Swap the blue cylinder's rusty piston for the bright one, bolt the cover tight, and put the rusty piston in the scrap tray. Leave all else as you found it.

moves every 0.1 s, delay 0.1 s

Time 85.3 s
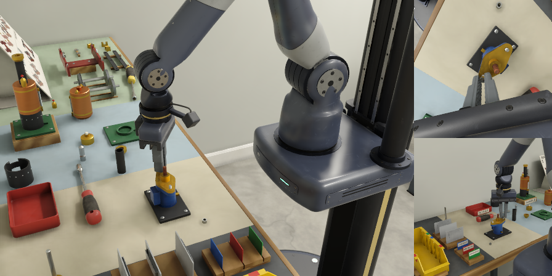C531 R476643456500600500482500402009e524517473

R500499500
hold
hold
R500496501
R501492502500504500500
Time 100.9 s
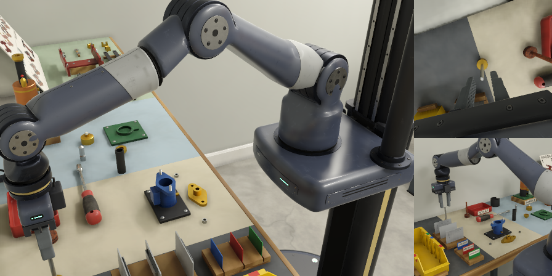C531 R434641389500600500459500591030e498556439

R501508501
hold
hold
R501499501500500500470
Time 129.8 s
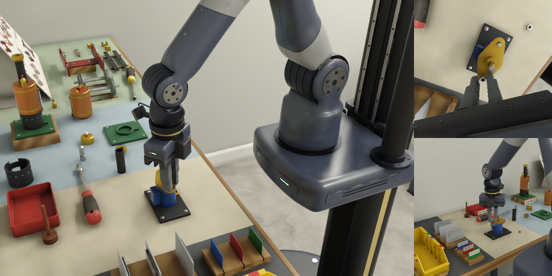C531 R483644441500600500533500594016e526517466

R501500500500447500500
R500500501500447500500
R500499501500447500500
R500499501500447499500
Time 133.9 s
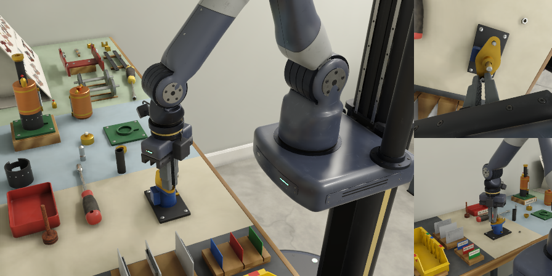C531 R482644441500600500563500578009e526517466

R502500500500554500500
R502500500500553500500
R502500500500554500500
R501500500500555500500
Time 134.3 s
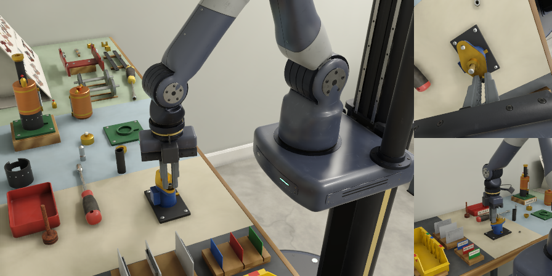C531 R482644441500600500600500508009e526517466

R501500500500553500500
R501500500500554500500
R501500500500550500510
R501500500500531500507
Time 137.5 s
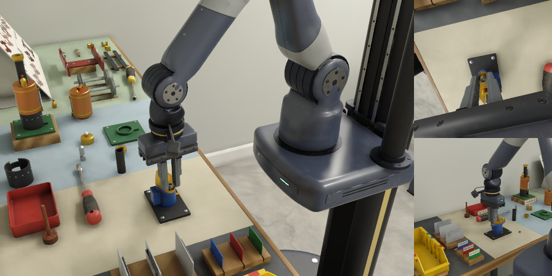C531 R483644441500600500418500442016e526517466

R500500501499450500500
R500499501500469500500
R500499501500489500500
R500500500500498500500
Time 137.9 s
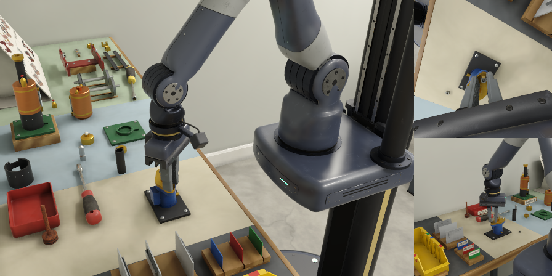C531 R483644441500600500463500407016e526517466

R500500500500500500484
hold
hold
hold
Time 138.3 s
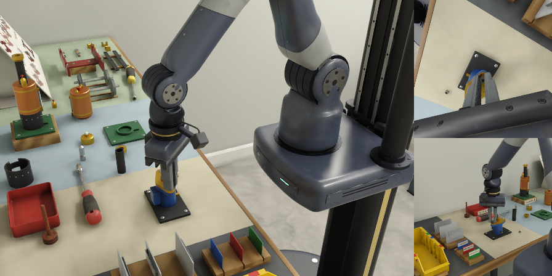C531 R483644441500600500463500407010e526517466

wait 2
R501499501500522500500
R501499501500545500500
R501499501500553500500
R501499501500553500500
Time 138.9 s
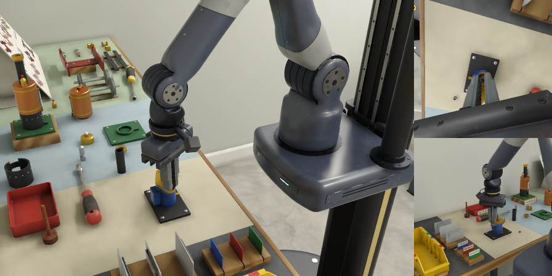C531 R483644441500600500435500424009e526517466

R501499501501554500500
R501499501501553500500
R501499501500553500500
R501499501500553500500
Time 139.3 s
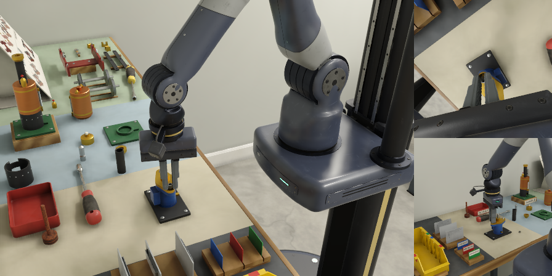C531 R482644441500600500400500494009e526517466

R501499501500554500500
R502499501500554500500
R502499501500554500500
R502499501500554500500
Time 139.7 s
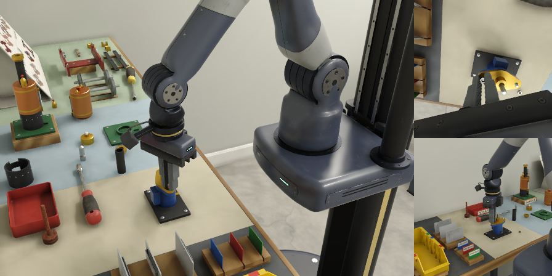C531 R482644441500600500426500567009e526517466

R502499501500553499500
R502499501500554499500
R502499501500555500500
R502499501500554500500
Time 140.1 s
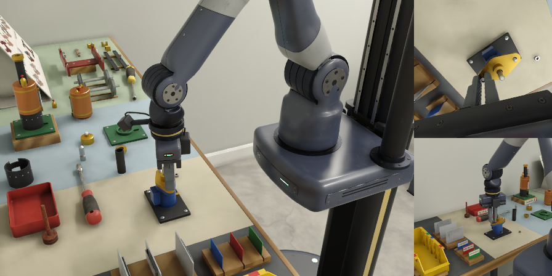C531 R482644441500600500497500600009e526517466

R502499501500553500500
R502499500500554500500
R502499500500554500500
R502499500500554500500
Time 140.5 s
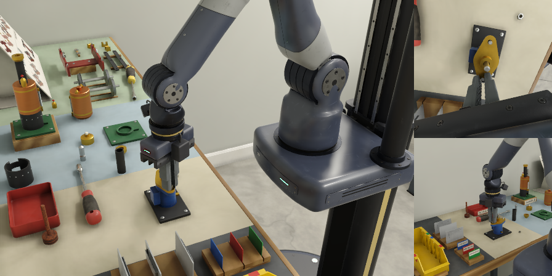C531 R482644441499600500570500571009e526517466

R502499500500554500500
R502499500500553500500
R501499500500553500500
R501499500500554500500
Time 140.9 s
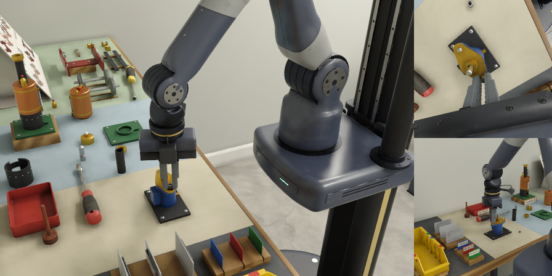C531 R482644441500600500600501499009e526517466

R501499500500554500500
R501499500500549500510
R501499500500532500507
hold
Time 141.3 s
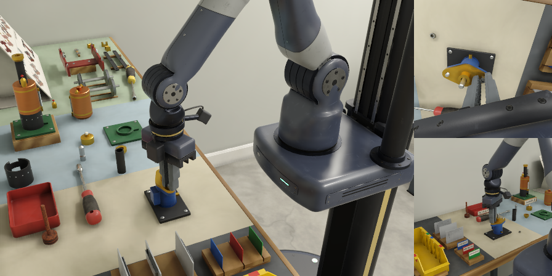C531 R483644441500600500570500428015e526517466

hold
R500500501500496500500
R500500501500478500500
R500500501499458500500
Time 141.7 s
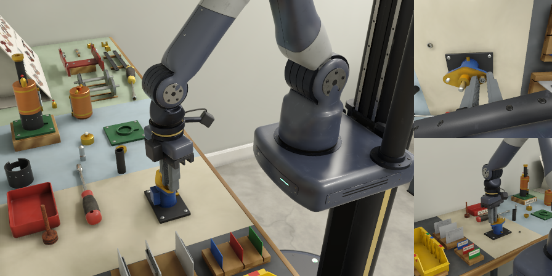C531 R483644441500600500564500423016e526517466

R500499500499447500500
R501499501500446500500
R501500501500447500500
R500500501499446500500
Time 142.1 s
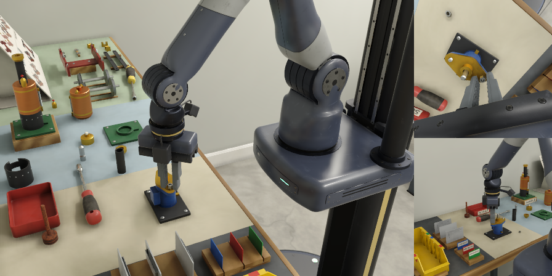C531 R483644441500600500599500483016e526517466

R500499500499447500500
R501499500500446500500
R501500501500446500500
R500500501500446500500
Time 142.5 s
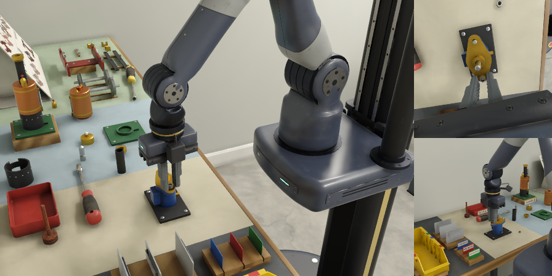C531 R483644441500600500581500559016e526517466

R500500501500446500500
R501499501500447499500
R501499501500446499500
R500500500499447500500
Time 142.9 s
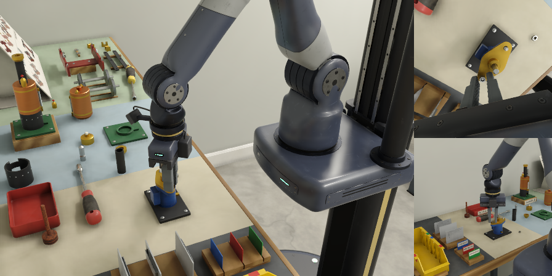C531 R483644441500600500513500599016e526517466

R500500500499447500500
R500499501500446500500
R500499501500447500500
R500500501500446500500
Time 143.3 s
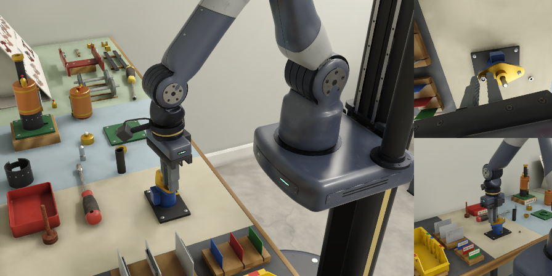C531 R483644441500600500438500578016e526517466

R500500501500447500500
R500499500500446500500
R501499500499446500500
R501500501499446500500
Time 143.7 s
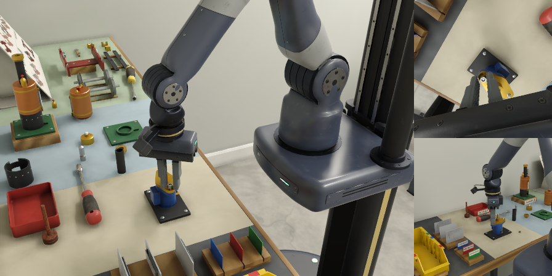C531 R483644441500600500400500509016e526517466

R500500501500447500500
R500500501500447500500
R500499501500446500500
R501499501500450500500
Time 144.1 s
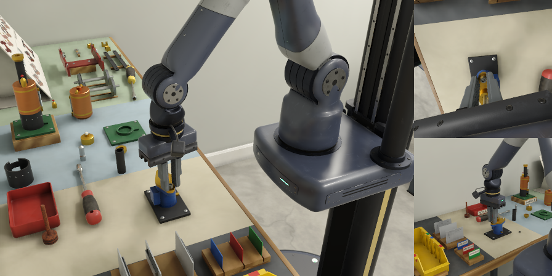C531 R483644441500600500425500434016e526517466

R501499500500468500500
hold
R500500501
R500500501500500500484
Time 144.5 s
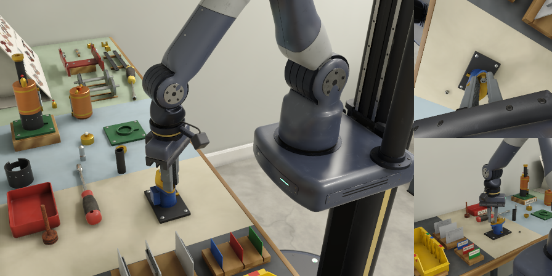C531 R483644441500600500463500407016e526517466

hold
hold
hold
hold
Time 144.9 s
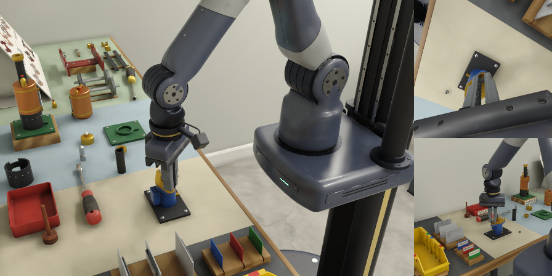C531 R483644441500600500464500407009e526517466

hold
R500500501500523500500
R500500501500545500500
R500500501500553500500
R501500501500553500500
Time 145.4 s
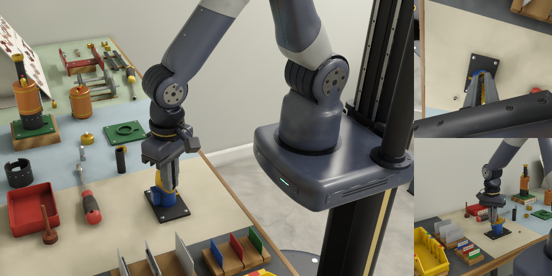C531 R483644441500600500435500424009e526517466

R501500501500554500500
R501500502500553500500
R501500502501553500500
R501500502501553500500
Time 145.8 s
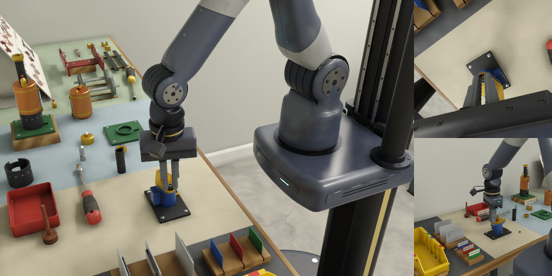C531 R482644441500600500400500494009e526517466

R502500502500554500500
R502500502500554500500
R502500501500554499500
R502500501500554499500
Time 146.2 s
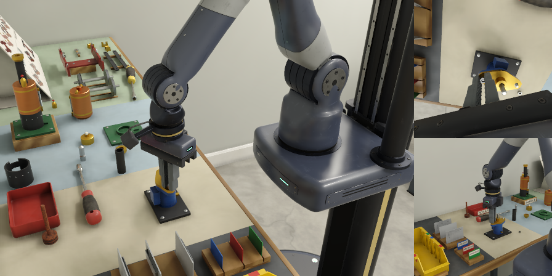C531 R482644441499600500426500567009e526517466

R502500501500553499500
R502499501500553499500
R502500501500553500500
R502500501500554500500
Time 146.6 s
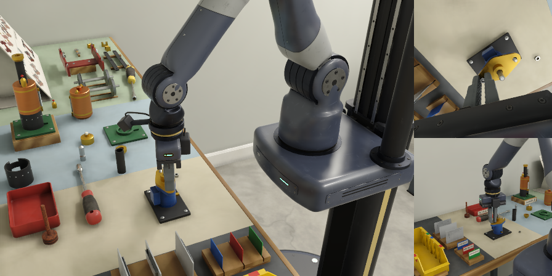C531 R482644441500600500498500600009e526517466

R502500501500554499500
R502500500500554499500
R502500500500553500500
R502499500500554500500
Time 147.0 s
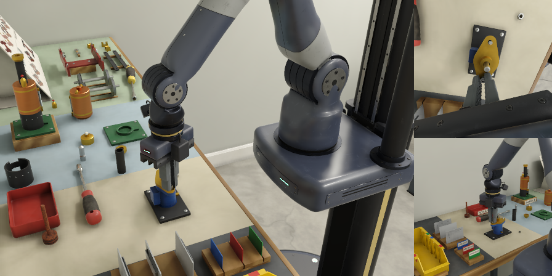C531 R482644441500600500570500571009e526517466

R502500500500554500500
R502500500500553500500
R501500500500554500500
R501500500500554500500
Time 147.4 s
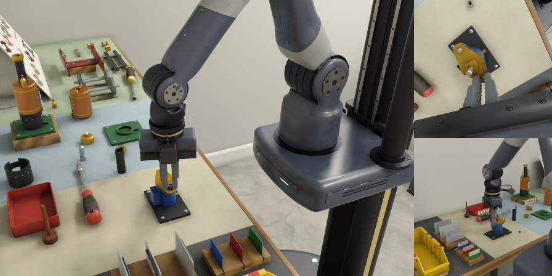C531 R482644441499600500600501499009e526517466

R501500500500553500500
R501499500500550500510
R501499500500532500507
hold
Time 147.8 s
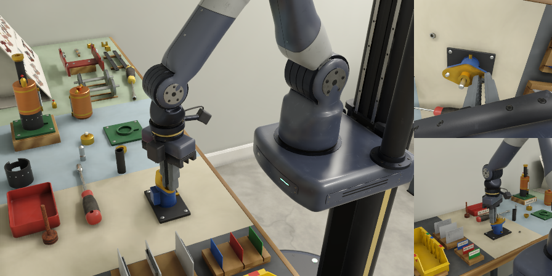C531 R483644441500600500570500428011e526517466

hold
R500500501500496500500
R500500501500478500500
R500500500500458500500
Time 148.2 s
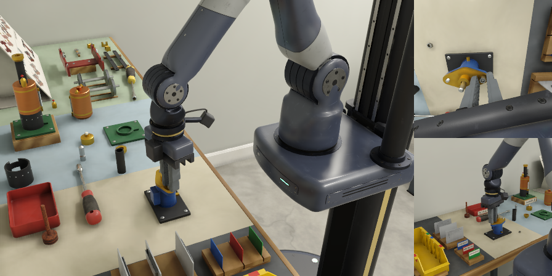C531 R483644441500600500564500423016e526517466

R500500500500448500500
R500499501499446500500
R501499501499446499500
R501499501500446500500
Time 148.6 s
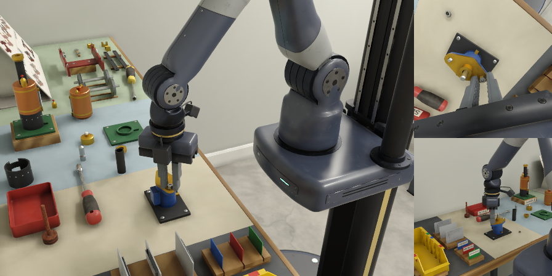C531 R483644441500600500598500483016e526517466

R500500500500446500500
R500500501500447500500
R500500501500447500500
R501499501499447499500
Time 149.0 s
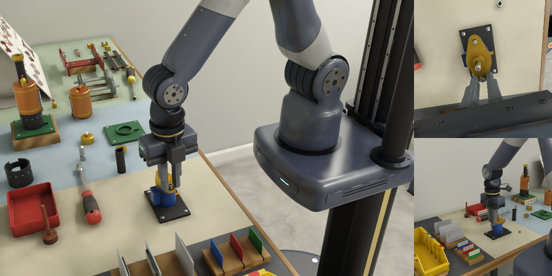C531 R483644441500600500580500560016e526517466

R501499500500446499500
R500500501500446500500
R500500501499446500500
R500500501499446500500
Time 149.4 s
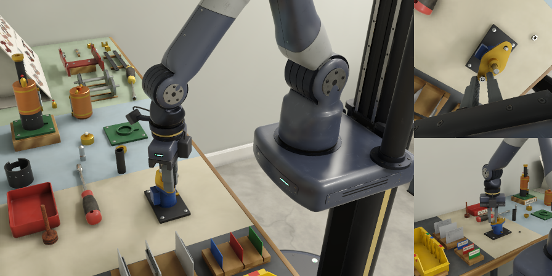C531 R483644441500600500513500599016e526517466

R500499500500446500500
R501499500500447500500
R501500501500446500500
R500500501500447500500
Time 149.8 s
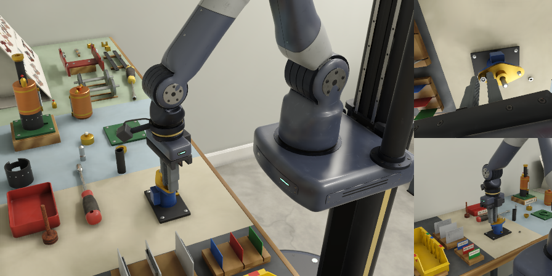C531 R483644441500600500438500578016e526517466

R500500501500446500500
R500499501500446500500
R501499501500447500500
R501499500500446499500
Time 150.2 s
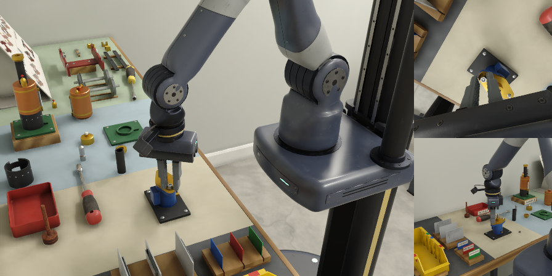C531 R483644441500600500400500510016e526517466

R500500500500446499500
R500500501499446500500
R500500501499446500500
R500499501500450500500
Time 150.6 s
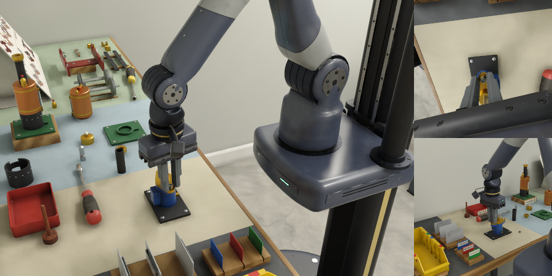C531 R483644441500600500424500435016e526517466

R500499500500469500500
R500500500500489500500
R501500501
R501499501500500500484
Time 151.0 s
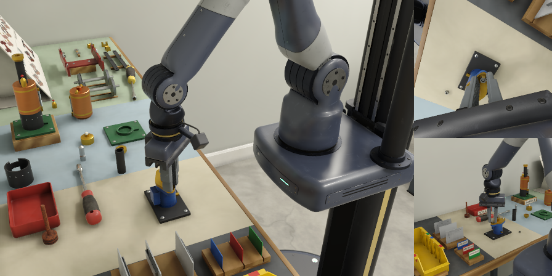C531 R483644441500600501464501407016e526518466

hold
hold
R500500501
hold
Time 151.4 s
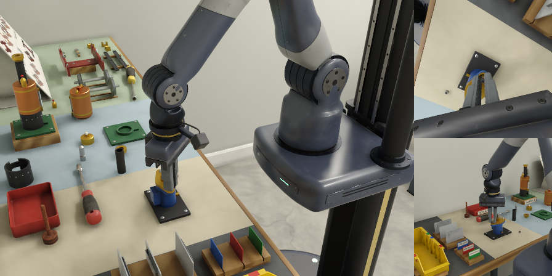C531 R483644441500600501464501407009e526517466

hold
R500500501500522500500
R500500501500544500500
R500500501500552500500
R500500501500551501500
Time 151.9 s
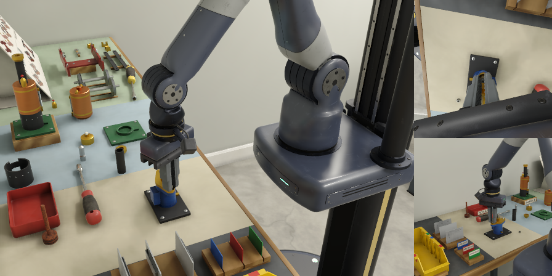C531 R483644441500600500429500429009e526517466

R501500502500552501500
R501500502501551500500
R501500502501552499500
R501500502500552500500
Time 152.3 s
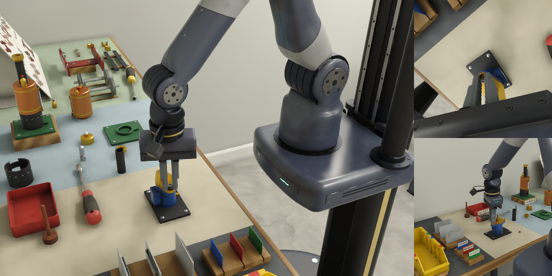C531 R482644441500600500400500499009e526517466

R502500502500552500500
R502500502500552499500
R502500502501551499500
R502500502501551499500
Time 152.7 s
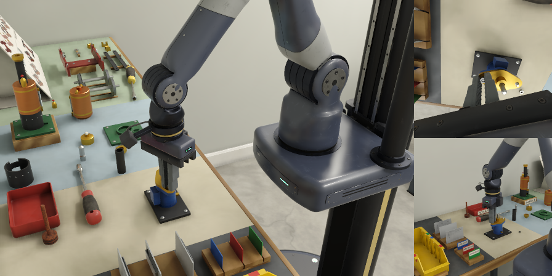C531 R482644441500600499428500569009e526517466

R502500501500552500500
R502500501500552500500
R502500501500552500500
R502500501500552499500
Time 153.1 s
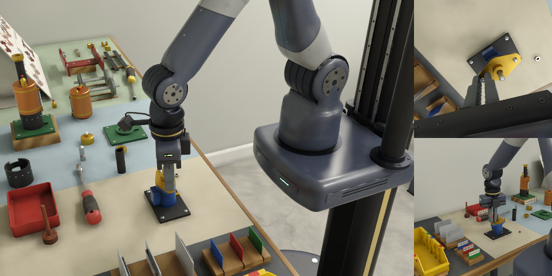C531 R482644441499600500498500600009e526517466

R502500501500552499500
R502500500500552500500
R502500500500552500500
R502500500500552500500
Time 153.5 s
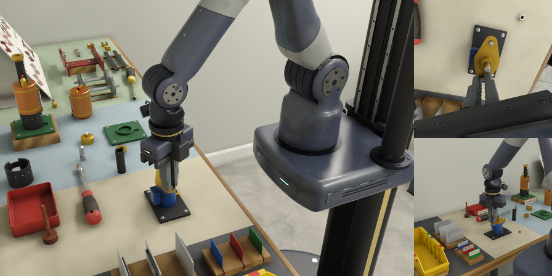C531 R482644441499600500569500573009e526517466

R502500500500551500500
R502500500500551500500
R502500500500552500500
R501500500500551500500
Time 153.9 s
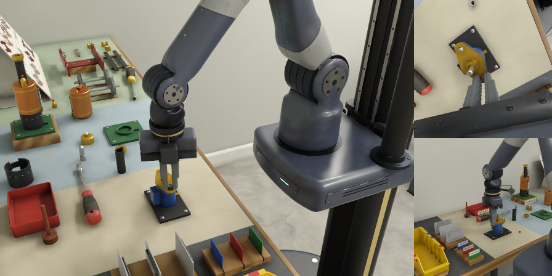C531 R482644441499600500600501503009e526517466

R501500500500551500500
R501500500500548500500
R501500500500531500500
hold
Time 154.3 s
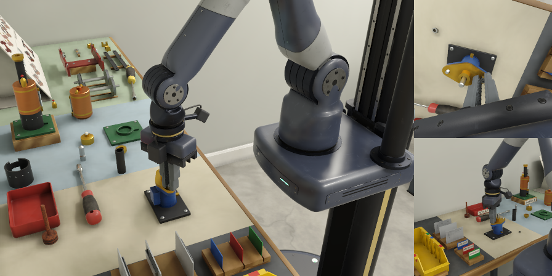C531 R483644441500600500578501438009e526517466

R501500500500503500500
hold
hold
R501500500499500500510
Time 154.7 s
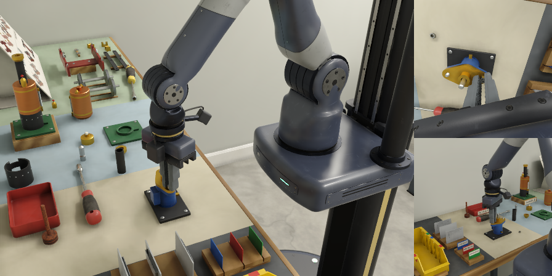C531 R483644441500600501575501434009e526517466

R501500500499500500507
R500500500500500500500
hold
hold
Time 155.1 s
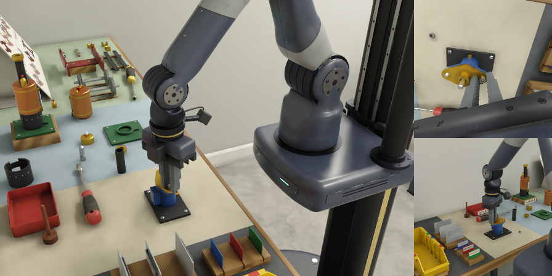C531 R483645441500600500575500434016e526518466

R501499501
hold
hold
hold
R500491501
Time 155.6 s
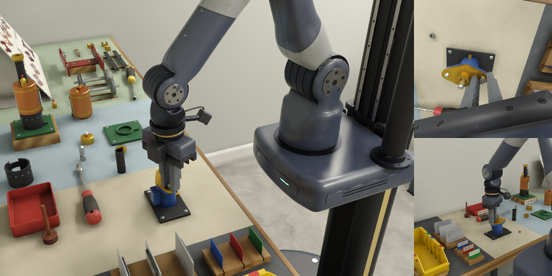C531 R483644441500600500575500434016e526517466

R500481501500496500506
R500473504500478500500
R500470509500459500500
R500480520499451500500
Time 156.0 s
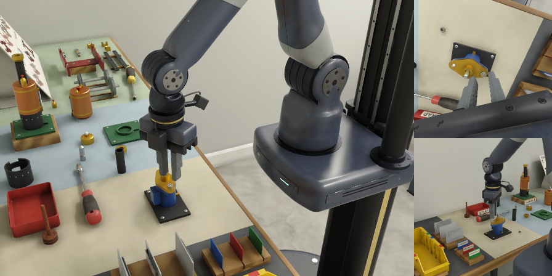C531 R483636442500600500588500453022e531515469

R501492531499449499500
R501498537500448499500
R501500537500448500500
R501501537500448500500
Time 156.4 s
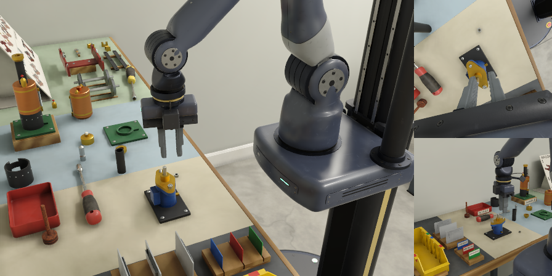C531 R482632455500600500596500527022e536512476

R501503537500448500500
R500510533500449500500
R500518529500448500500
R501527521500447500500
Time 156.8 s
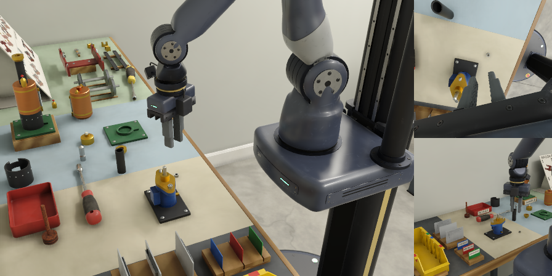C531 R482635470500600499550500587022e536511481

R501533512500448500500
R500535504500448500500
R500533501500452501500
R500519500500471501500
